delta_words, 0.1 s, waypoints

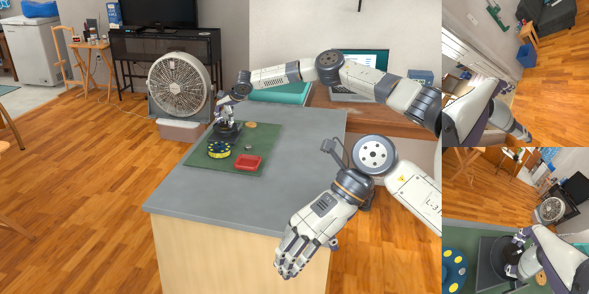R -6 649 1422, 0 100 0, -63 0 78, 47, tips 15 16 124, 24 78 125, 6 78 125, -10 40 65, -21 39 59. L 143 511 516, 0 100 0, 93 0 36, 96, tips 15 12 123, 21 -106 124, 4 -106 125, -13 -107 122, -28 -104 102. Base. Camera 729, -2 47 88, 100 4 0

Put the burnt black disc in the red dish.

R up 20 ccw 1 close 15t500513498i500494499m500493498r500500496l501501496 L right 0 B500500500
